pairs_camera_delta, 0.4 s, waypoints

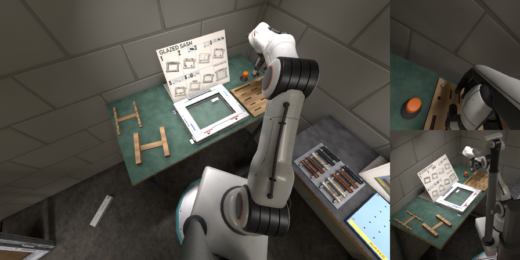R 414 -338 886, -2 49 87, 97 -21 14, 17, tips 24 39 155, 24 94 157, 9 61 106, -14 57 94, -30 55 85. Base. Camera 698, 0 -48 -88

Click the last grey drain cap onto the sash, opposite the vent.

position x=+48 y=-38 z=+41 rotation rx=+1.5 ry=+0.9 rz=-0.5 grip=+1 thumb thumb_x=+0 thumb_y=+0 thumb_z=+0 index index_x=+0 index_y=+0 index_z=+0 middle middle_x=+0 middle_y=+0 middle_z=+0 ring ring_x=+0 ring_y=+0 ring_z=+0 little little_x=+0 little_y=+0 little_z=+0 | base forward=+0 left=+0 turn_left=+0.0
